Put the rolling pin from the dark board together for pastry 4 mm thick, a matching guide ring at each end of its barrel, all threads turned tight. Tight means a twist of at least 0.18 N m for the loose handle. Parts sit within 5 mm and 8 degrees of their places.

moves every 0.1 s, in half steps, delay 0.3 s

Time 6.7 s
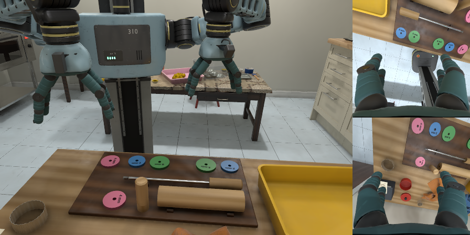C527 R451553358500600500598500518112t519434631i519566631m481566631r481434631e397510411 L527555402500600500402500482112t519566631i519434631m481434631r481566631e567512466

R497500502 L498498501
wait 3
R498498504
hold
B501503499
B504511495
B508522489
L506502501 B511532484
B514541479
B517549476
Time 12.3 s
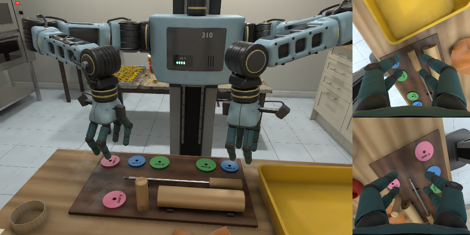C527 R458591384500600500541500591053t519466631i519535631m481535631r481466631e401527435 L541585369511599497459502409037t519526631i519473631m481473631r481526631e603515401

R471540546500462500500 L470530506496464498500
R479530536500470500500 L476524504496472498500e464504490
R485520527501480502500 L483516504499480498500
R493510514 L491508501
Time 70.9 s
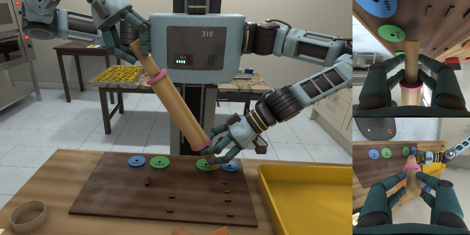C527 R480529386554584495584446508019t519482631i519518630m481517631r481483631e402516437 L524594382425566506492500400020t518519630i519482631m481482631r481518630e629537417

R501500502430392506500
R502498503430392506500
R502498503430392506500
R501498504431392508500e503510491
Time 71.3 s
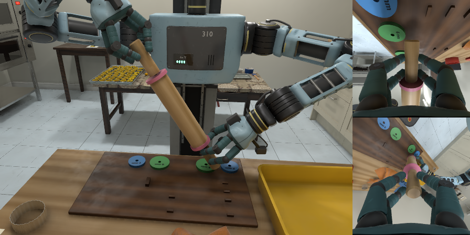C527 R480529386554584495557468576020t519482631i519518631m481518631r481482631e402519436 L524594382425565506492500400020t518519630i519482631m481482631r481518630e629538417

R499500503435398508500
R499498503455428504500
hold
hold
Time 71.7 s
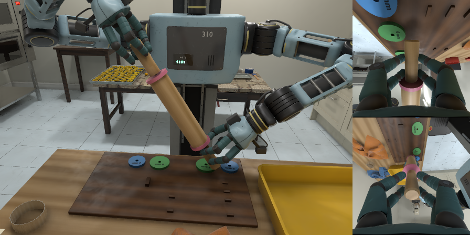C527 R480529386554584495497507600020t519482631i519518631m481518631r481482631e403521434 L524593382425565506492500400020t518519630i519482631m481482631r481518630e629537417

hold
hold
Rt500504500i500496500m500496500r500505500
hold
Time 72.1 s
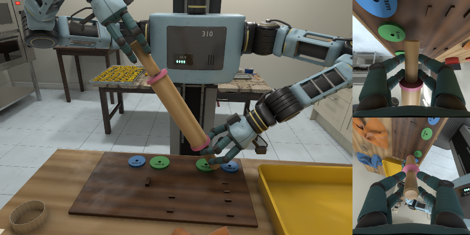C527 R480529386554584496481517597020t519482631i519518631m481518631r481482631e403522434 L524594382425565506492500400020t518519630i519482631m481482631r481518630e629537417

Rt500504500m500496500
Rt500504500i500496500m500496500r500505500
Rt500504500m500495500r500505500
Rt500504500i500496500r500505500
Rt500504500i500496500m500495500r500501500
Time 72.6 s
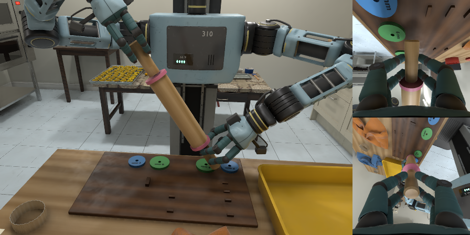C527 R480529386554584496482517597012t519486631i519515631m481514631r481486631e403522434 L524594382425566506492500400020t518519630i519482631m481482631r481518630e629537417

Rt500504501m500499500r500499500
Rt500504501i500496501m500501500
Rt500505500i500496501
Rt500502499i500499500m500498499r500502499
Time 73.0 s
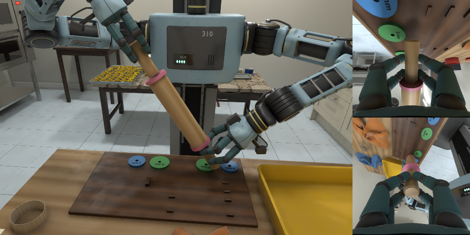C527 R480529386554584496482517597002t519491631i519510631m481510631r481489631e403522434 L524594382425566506492500400020t518519630i519482631m481482631r481518630e628537417

Rt500512493i500483491m500480491r500519491
Rt500522485i500468477m500465478r500534478
Rt500525483i500465473m500463473r500536474
R499498503503506501500t499520488i500471480m500472481r500528482
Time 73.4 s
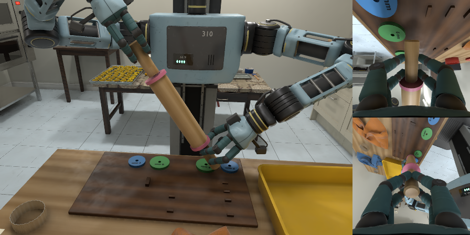C527 R480529386554584496482517597000t519495631i519507631m481509631r481491630e403522434 L524594382425566506492500400020t518519630i519482631m481482631r481518630e628537417

R501498502522536497500
R502498503544570497500
R501498504562594495500e498482508
R501498504566604494500t499521487i500469478m500470479r500529479
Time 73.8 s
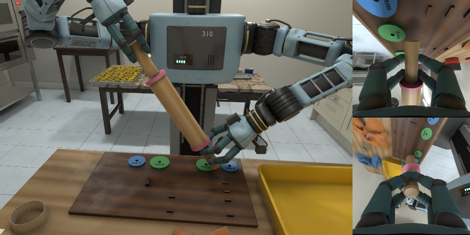C527 R480529386554584495488513598000t520497629i519507630m481505629r481495629e403522434 L524594382425566506492500400020t518519630i519482631m481482631r481519630e628537417

R499498503568608493500t499523485i500466474m500467475r500532475
R499498503569608495500t499525482i500463469m500464470r500535471
R501498502570608494500t499526481i500462467m500463468r500537469
R501498502570608494500e501486504
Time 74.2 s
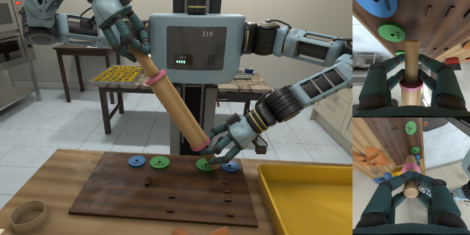C527 R480529386554584495545476586000t520497629i519506630m481505629r481495629e402519435 L524594382425566506492500400020t518519630i519482631m481482631r481518630e628537417

R501498502568608493500r500536469
R499498503569608495500
R501498504570608494500
R501498504570608494500e500484507
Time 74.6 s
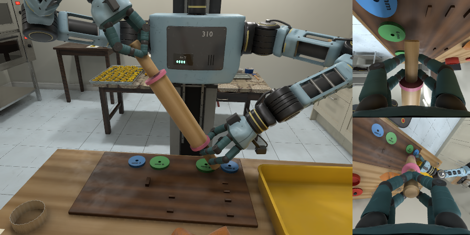C527 R481529386554584495582449526000t520497629i519506630m481505629r481495629e402517436 L524594382425566506492500400020t518519630i519482631m481482631r481518630e628537417

R499498503568608493500
R499498503569608495500
R499498503569608492500
R501498502569608492500e501482509
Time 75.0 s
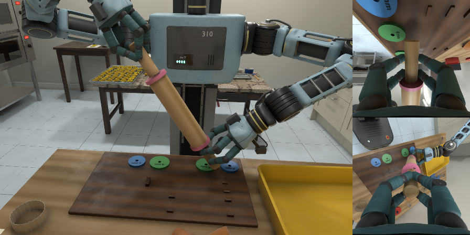C527 R481529386554584496572451451000t520497629i519506630m481505629r481495629e402515438 L524594382425566506492500400020t518519630i519482631m481482631r481518630e628537417

R501498502569608495500
R501498504569608495500
R501498504569608495500
R501498504568610493500
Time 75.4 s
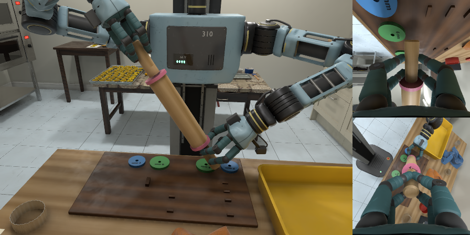C527 R481529386554584496521482404000t520497629i519506630m481505629r481495629e402512439 L524594382425566506492500400020t518519630i519482631m481482631r481518630e628537417

R499498503569610492500
R499500503570608494500e501484509
R499498503570608494500
R502498503569608495500
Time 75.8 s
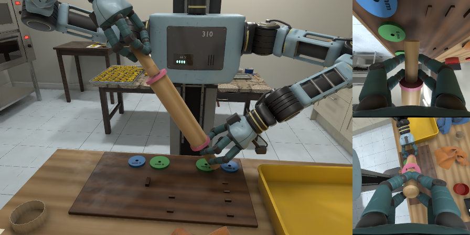C527 R481529386554584495465517408000t520497629i519506630m481505629r481495629e402510440 L524594382425566506492500400020t518519630i519482631m481482631r481518630e628537417

R502498503569608495500
R501498504569608495500e503484508
R499498503569608495500
R501498502566602494500
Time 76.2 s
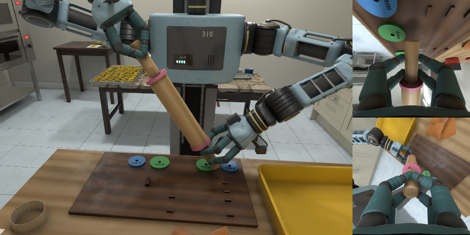C527 R481529386554584496419551471000t520497629i519506630m481505629r481495629e402507442 L524594382425566506492500400020t518519630i519482631m481482631r481518630e628537417

R501498502545572496500
R501498502522538497500
Rt499524483i500464470m500465471r500534472
Rt499519488i500470479m500471480r500528480
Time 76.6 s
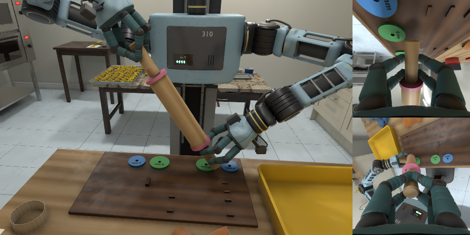C527 R481529386554584496422552535000t520497629i519506630m481505629r481495629e403505443 L524594382425566506492500400020t518519630i519482631m481482631r481518630e628537417

R501498504500500500500t499519489i500471480m500472481r500527482
hold
Rt499518489i500471480m500473481r500527482
Rt499511493i500479487m500481488r500519488
R499500503t499497499i500497496m500498497r500501497
Rt499487501i500510500m500511501r500489501
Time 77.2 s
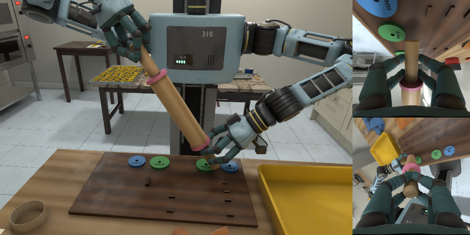C527 R481529386554584495426550546000t520496629i519506630m481505630r481495629e403505443 L524594382425566506492500400020t518519630i519482631m481482631r481518630e628538417

Rt499487502i500511501m500512502r500487502
Rt499487502i500511502m500512502r500487502
Rt499492501i500506501m500506501r500490502
Rt499497501r500496501
R501498502496494501500t500501500r500501500
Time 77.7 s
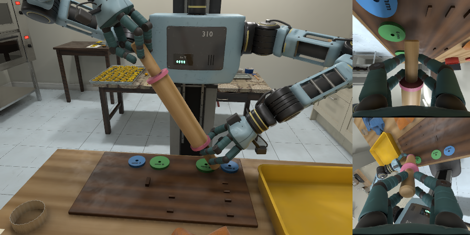C527 R481529386554584495426550546013t519485630i519514630m481514630r481486630e402505443 L524594382425565506492500400020t519519630i519482631m481482631r481519630e629538417

R501498502475462502500e502498496
R499498503453424505500
R501498504435398508500t500501500
R501500504430390506500
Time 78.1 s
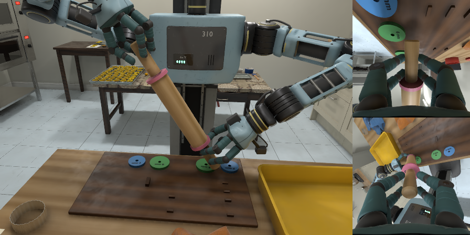C527 R481529386554584495423551539021t518481631i519518631m481518631r481481631e403505443 L524594382425565506492500400020t519519630i519482631m481482631r481518630e629538417

R501500502427386506500e499514491
R499500503427386506500
R499498503427386506500
R501498504427386506500
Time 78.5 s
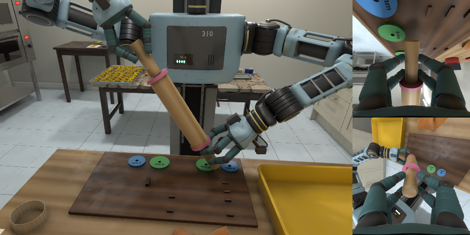C527 R481529386554584495420549465020t518482631i519518631m481518631r481481631e402508442 L524594382425565506492500400020t519519630i519482631m481482631r481518630e629537417

R501498502427386506500
R501498502425384507500e501512490
R499500503425384507500
R499500503425386507500 Lt500473488i500541472r500456466
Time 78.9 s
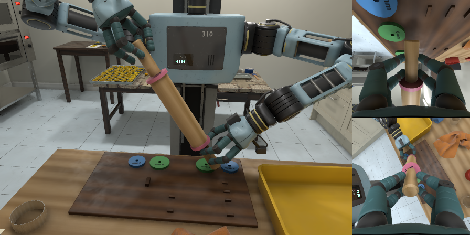C527 R481529386554584495465517408020t518482631i519518631m481518631r481481631e402511440 L524594382425565506492500400020t519519630i519482631m481482631r481518630e629538417

R499500503428386508500
R501498502428386508500e502510492
R501498502428386508500
R502498503427386506500
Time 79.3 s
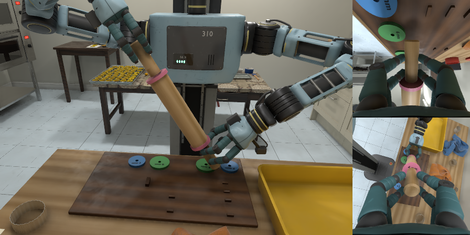C527 R481529386554584495525478406020t518482631i519518631m481518631r481481631e402512439 L524594382425565506492500400020t519519630i519482631m481482631r481518630e629537417

R502498503425386507500
R501500504425384507500e502510492
R499500503426384509500
R499500503428386508500
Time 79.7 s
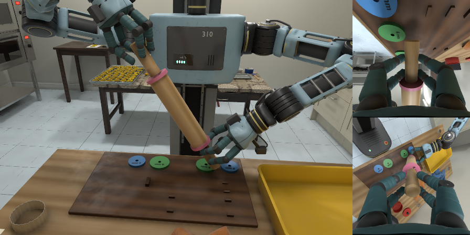C527 R481529386554584495576449459020t518482631i519518631m481518631r481481631e402514438 L524594382425565506492500400020t519519630i519482631m481482631r481518630e629538417

R501498502427386506500
R501498502427386506500
R499498503425386507500e503512491
R501498504425386507500
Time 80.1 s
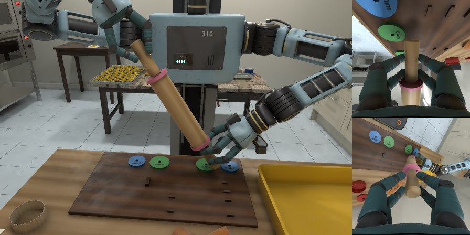C527 R481529386554584496575455549020t518482631i519518631m481518631r481481631e402518436 L524594382425565506492500400020t519519630i519482631m481482631r481518630e629537417

R501498504425386507500
R502500503431392508500
R501500502451424506500
R501500502475460502500
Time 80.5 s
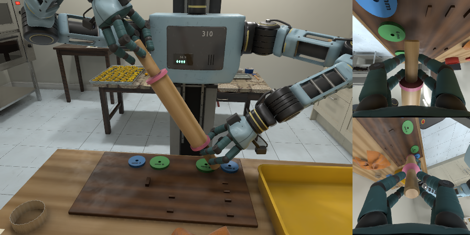C527 R481529386554584495530486594020t518482631i519518631m481518631r481481631e402519435 L524594382425565506492500400020t519519630i519482631m481482631r481518630e629537417

hold
hold
hold
Rt500505500i500496500m500495500r500505500
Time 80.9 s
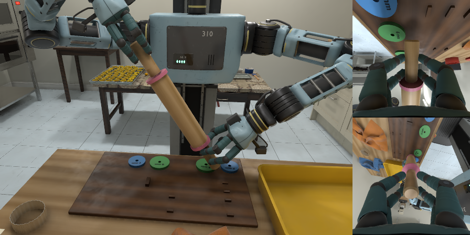C527 R481529386554584496489512599020t518482631i519518631m481518631r481481631e403522433 L524594382425565506492500400020t519519630i519482631m481482631r481518630e629537417

hold
Rt500505500i500496500m500495500r500505500
Rt500505500i500496500m500495500r500505500
Rt500505500i500496500m500495500r500505500
Rt500505500i500496500m500495500r500505500
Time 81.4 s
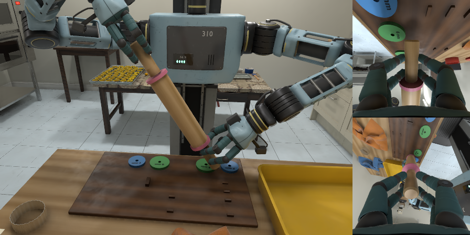C527 R481529386554584496488513599013t518486631i519515631m481514631r481485631e403522433 L524594382425565506492500400020t519519630i519482631m481482631r481518630e629537417

Rt500505500i500496500m500499500r500505500
Rt500505500i500496501m500501500r500505500
Ri500496501r500500499
Rt500511494i500484492m500481491r500517491
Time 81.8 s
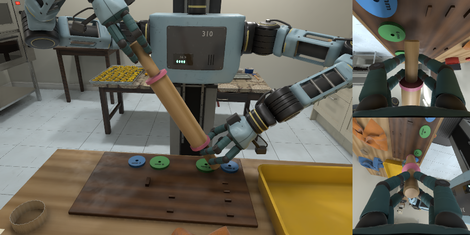C527 R481529386554584496488513599005t518491631i519512631m481511631r481489631e403522433 L524594382425566506492500400020t519519630i519482631m481482631r481518630e628537417

Rt500521486i500469479m500465478r500532478
Rt500526482i500464471m500461471r500537472
R499498503503506501500t499524484i500465473m500464473r500534474e501490502
R499498503523538499500t499524484i500465472r500534473
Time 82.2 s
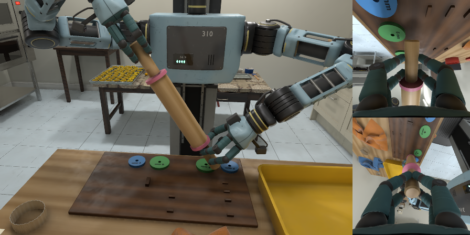C527 R481529386554584496488513599000t519496631i519507631m481507630r481495630e403522433 L524593382425566506492500400020t519519630i519482631m481482631r481518630e628537417

R501496504547576495500m500464472r500535473
R501496504565602492500t499525483i500464471m500464471r500535472
R499498503570610494500t499527481i500461467m500461467r500538468e498484508
R499498503573612494500
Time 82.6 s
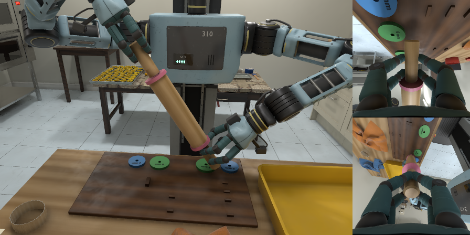C527 R481529386554584495501505600000t520497630i519507630m481506630r481496629e403521434 L524594382425566506492500400020t519519630i519482631m481482631r481518630e628537417

R499498503573614494500
R499498503575616493500
R499498503573616494500e498484508
R499498503573614494500
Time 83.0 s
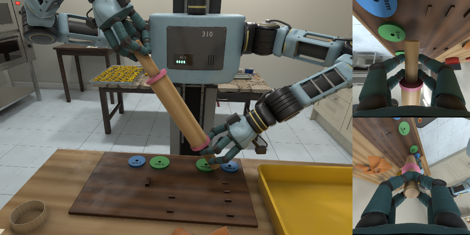C527 R481529386554584495554470579000t520497629i519507630m481506630r481496629e402519435 L524594382425566506492500400020t519519630i519482631m481482631r481518630e628538417

R499498503572614492500
R501498504572614492500
R499498503574614491500e502484506
R499496503575614493500
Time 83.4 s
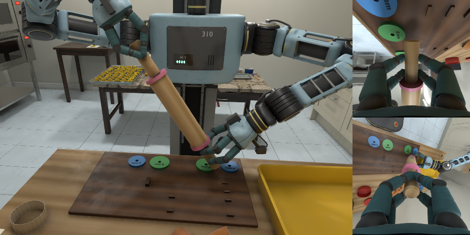C527 R481529386554584495584446498000t520497629i519507630m481506630r481496629e402516437 L524593382425566506492500400020t519519630i519482631m481482631r481518630e628537417

R501498502575614493500
R502498503573614494500
R499498503572614492500e501482509
R499498503572614492500
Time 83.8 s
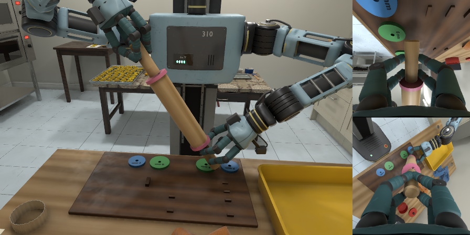C527 R481529386554584495561458433000t520497629i519507630m481506630r481496629e402514438 L524593382425566506492500400020t519519630i519482631m481482631r481518630e628537417

R499496503572614492500
R501498504573614494500
R501498504573616494500e503484508
R499498503573616494500
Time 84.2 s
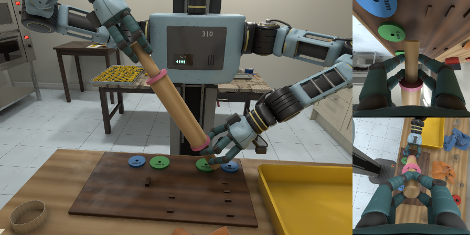C527 R481529386554584496490501400000t520497629i519507630m481506630r481496629e402511440 L524593382425566506492500400020t519519630i519482631m481482631r481518630e628537417

R499498503572616492500
R499498503572614492500e503482508
R499498503572614492500
R499498503573614494500
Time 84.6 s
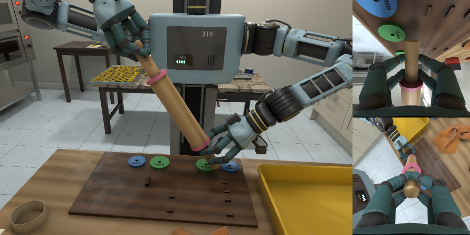C527 R481529386554584496437536431000t520497629i519507630m481506630r481496629e402509441 L524594382425566506492500400020t519519630i519482631m481482631r481518630e628538417

R501498502570608494500
R502498503550576495500
R501496504525540498500
Rt499526481
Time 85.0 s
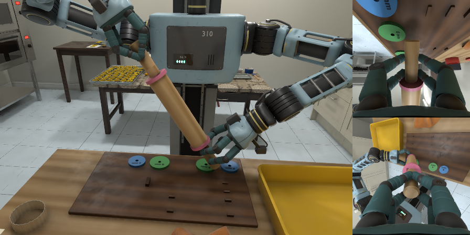C527 R481529386554584495416554506000t520497629i519507630m481506630r481496629e402506442 L524593382425566506492500400020t519519630i519482631m481482631r481518630e628537417

R499498503
hold
Ri500462467r500537468
Rt499517488i500471478m500471479r500528479
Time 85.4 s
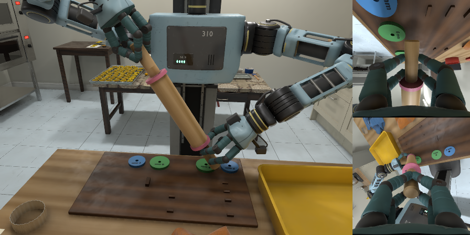C527 R481529386554584496426550545000t520497629i519507630m481506630r481496629e403505443 L524593382425566506492500400020t519519630i519482631m481482631r481518630e628537417

Rt499500498i500492494m500492495r500506495
Rt499486501i500509500m500510500r500488501
Rt499486502i500511501m500512501r500487502
Rt499487502i500512502m500512502r500487502
Rt499492501i500507501r500490501
Rt500497501i500503501m500503501r500496501
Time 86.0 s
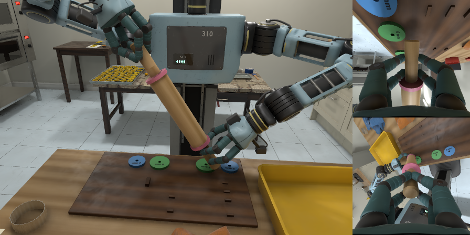C527 R481529386554584496426550545003t519490629i519510629m481509629r481491629e403505443 L524594382425565506492500400020t519519630i519482631m481482631r481519630e629537417

R499500503496494501500t500501500r500499500e503494501
R499500503475462502500r500502500
R501498504452424504500
R502498503434398506500
